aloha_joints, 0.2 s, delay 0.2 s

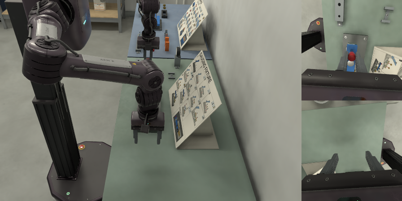R joints 111 76 -129 104 -71 0 26, 412 -416 1043, 0 0 -100, -100 0 0, 70. L joints 101 37 -117 116 -69 -1 77, 396 142 1048, -1 2 -100, 100 0 -1, 18. Torso joints 902. Base. Camera 421 -1049 1754, 0 77 -64, 100 2 3
[1.760, 0.648, -2.043, 2.025, -1.200, -0.011, 1.343, 0.16, 1.940, 1.326, -2.257, 1.807, -1.232, 0.005, 0.448, 0.64, 0.902, 0.000, 0.000, 0.000]

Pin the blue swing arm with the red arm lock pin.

[1.737, 0.643, -2.054, 2.012, -1.184, -0.032, 1.334, 0.00, 1.940, 1.326, -2.257, 1.807, -1.232, 0.005, 0.448, 0.64, 0.902, 0.000, 0.000, 0.000]
